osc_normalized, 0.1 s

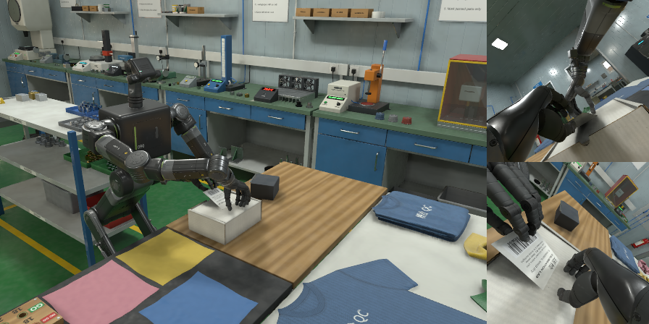R 603 8 924, 1 0 -100, -5 100 0, 35, tips 15 22 124, 21 71 125, 4 73 126, -13 72 121, -28 74 110. L 476 7 955, 86 3 -51, -51 -2 -86, 15, tips 15 -32 124, 21 -62 125, 4 -62 125, -13 -63 121, -28 -65 109. Base. Camera 1551 -1047 1659, -61 71 -36, 76 65 1

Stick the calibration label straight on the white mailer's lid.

[0.000, 0.000, 0.000, 0.000, 0.000, 0.000, 0.25, 0.000, 0.000, 0.000, 0.000, 0.000, 0.000, 0.000, 0.000, 0.000, 0.000, 0.000, 0.000, 0.000, 0.000, 0.000, -0.010, 0.018, 0.017, -0.004, 0.009, 0.000, 0.68, 0.001, 0.003, 0.007, 0.000, 0.000, 0.000, 0.000, 0.000, 0.000, 0.000, 0.000, 0.000, 0.000, 0.000, 0.000, 0.000, 0.000, 0.000]
